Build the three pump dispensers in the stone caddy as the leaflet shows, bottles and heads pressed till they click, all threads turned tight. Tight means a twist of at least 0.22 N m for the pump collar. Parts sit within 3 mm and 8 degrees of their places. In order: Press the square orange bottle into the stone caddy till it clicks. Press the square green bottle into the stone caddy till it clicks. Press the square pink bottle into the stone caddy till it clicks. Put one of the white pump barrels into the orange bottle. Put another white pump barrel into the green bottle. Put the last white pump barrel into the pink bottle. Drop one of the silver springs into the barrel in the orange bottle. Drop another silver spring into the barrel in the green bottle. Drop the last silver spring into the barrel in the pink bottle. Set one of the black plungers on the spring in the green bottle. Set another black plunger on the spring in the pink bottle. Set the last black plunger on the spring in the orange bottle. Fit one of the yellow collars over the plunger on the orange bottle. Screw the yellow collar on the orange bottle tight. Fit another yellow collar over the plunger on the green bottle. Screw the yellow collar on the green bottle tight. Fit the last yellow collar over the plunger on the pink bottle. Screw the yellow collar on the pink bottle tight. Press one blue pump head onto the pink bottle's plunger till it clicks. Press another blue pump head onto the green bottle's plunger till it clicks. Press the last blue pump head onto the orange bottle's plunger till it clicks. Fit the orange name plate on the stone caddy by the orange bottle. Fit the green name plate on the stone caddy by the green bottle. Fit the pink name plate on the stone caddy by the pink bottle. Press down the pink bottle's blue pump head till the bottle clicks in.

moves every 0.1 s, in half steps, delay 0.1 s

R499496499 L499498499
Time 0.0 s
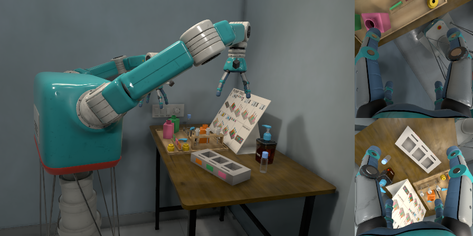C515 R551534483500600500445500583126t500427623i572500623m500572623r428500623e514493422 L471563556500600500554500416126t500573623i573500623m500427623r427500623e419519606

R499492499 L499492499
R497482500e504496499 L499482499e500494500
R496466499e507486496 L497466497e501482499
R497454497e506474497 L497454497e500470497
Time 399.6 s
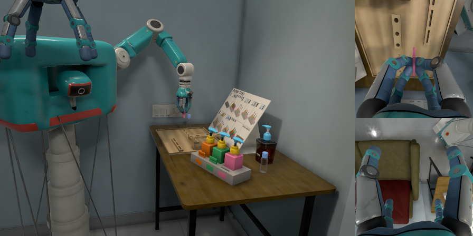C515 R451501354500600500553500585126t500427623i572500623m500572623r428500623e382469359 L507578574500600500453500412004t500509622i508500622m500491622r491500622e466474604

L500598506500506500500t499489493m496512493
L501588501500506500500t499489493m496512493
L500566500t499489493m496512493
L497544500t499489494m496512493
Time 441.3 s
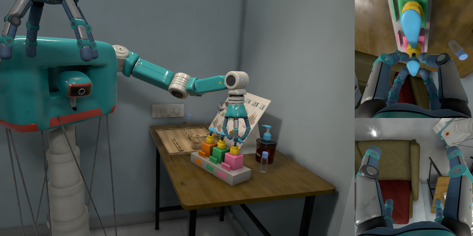C515 R451501354500600500553500585126t500427623i572500623m500572623r428500623e382469359 L556576477506599488521510597035t500523623i522500623m500474624r474500623e503535534

L501476496513500507500
L503472491523500511500
L501478493517500508500
hold
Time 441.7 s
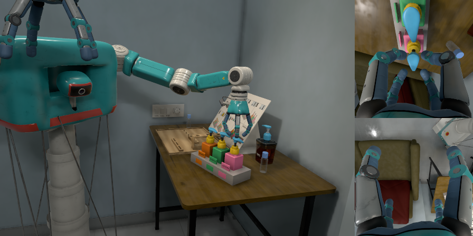C515 R451501354500600500553500585126t500427623i572500623m500572623r428500623e382469359 L557571476500600499521501598038t500525623i526500623m500474624r474500623e504527525

hold
hold
L492480509t500504500i504500500m500496500r497500500
L482464521t500511500i511500500m500489500r489500500
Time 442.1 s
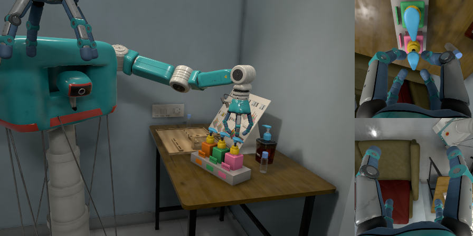C515 R451501354500600500553500585126t500427623i572500623m500572623r428500623e382469359 L556571476500600500520500598038t500526623i526500623m500474624r474500623e504527526

L466460546e508510569
L450468565t500507500e507508602
L440476575501500499500e504496616
L436484580e498478622
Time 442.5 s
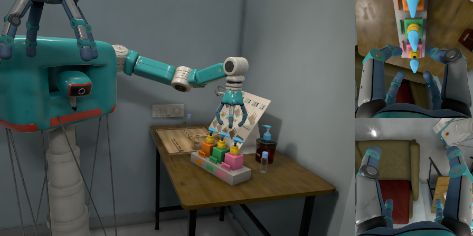C515 R451501354500600500552500585126t500427623i572500623m500572623r428500623e382469359 L548563487501600500520500598058t500536623i536500623m500464624r464500624e506528547

L434486581e491466617
L436486583e483458612
L436488583e474462603
L433488583
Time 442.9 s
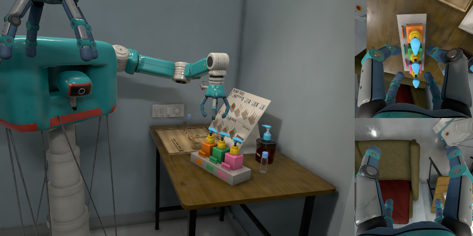C515 R451501354500600500553500585126t500427623i572500623m500572623r428500623e382469359 L534561505501600500520499598060t500537623i537500623m500463624r463500623e502520572

L434486581
L437488581
L440494578
L445504570
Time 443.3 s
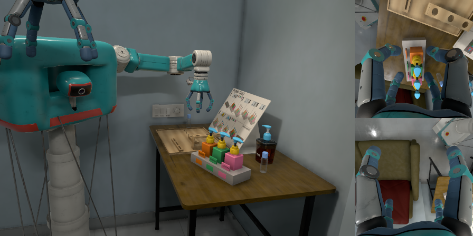C515 R451501354500600500553500585126t500427623i572500623m500572623r428500623e382469359 L521559523501600500520500598060t500537623i537500623m500463624r463500623e491512592

L462516547
L480522523
L493516510
hold
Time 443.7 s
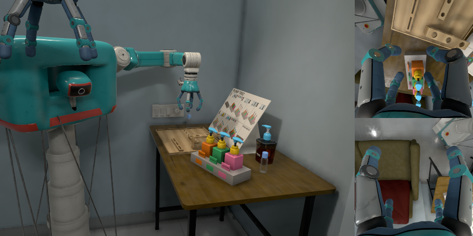C515 R451501354500600500553500585126t500427623i572500623m500572623r428500623e382469359 L513563532500600500520500598060t500537623i537500623m500463624r463500623e485507599

hold
hold
hold
hold
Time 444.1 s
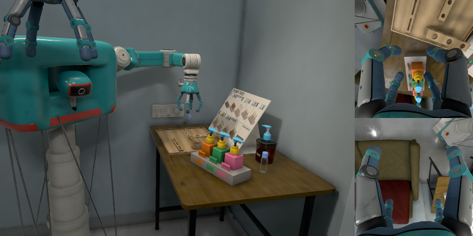C515 R451501354500600500553500585126t500427623i572500623m500572623r428500623e382469359 L513563532500600500520500598060t500537623i537500623m500463624r463500623e485507599

hold
hold
hold
hold
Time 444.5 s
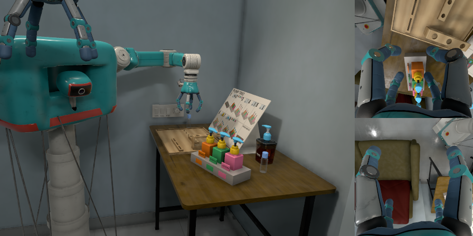C515 R451501354500600500553500585126t500427623i572500623m500572623r428500623e382469359 L513563532500600500520500598060t500537623i537500623m500463624r463500623e485507599

hold
hold
hold
hold
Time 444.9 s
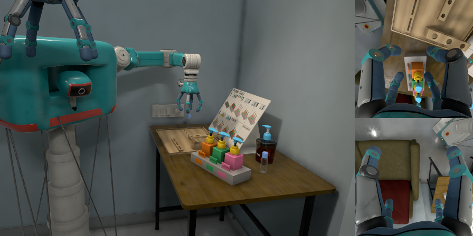C515 R451501354500600500553500585126t500427623i572500623m500572623r428500623e382469359 L514563532500600500520500598060t500537623i537500623m500463624r463500623e485507599

done
